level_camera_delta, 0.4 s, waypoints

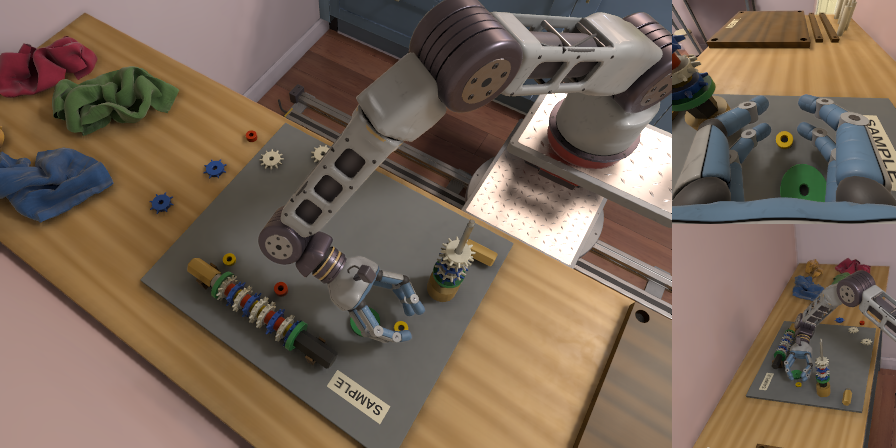R 90 787 232, 78 43 -46, -51 0 -86, 32, tips 18 -24 146, 18 24 146, -18 24 147, -18 -24 147. Base. Camera 853, -3 88 47, 100 4 0

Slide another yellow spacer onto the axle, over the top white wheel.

R499529500501500502501t500500500i500500500m500500500r500500500 B500500500
